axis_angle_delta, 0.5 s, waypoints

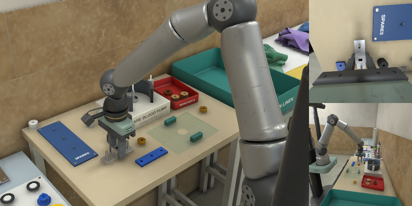R 483 75 18, 0 0 -100, 100 3 0, 30. Camera -239 576 710, 64 -57 -52, -66 -75 1

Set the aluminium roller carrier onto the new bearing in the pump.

position: 0.1 -0.2 3.8; rotation: 0.75 0.52 0.40 0.1; gripper: 0.0
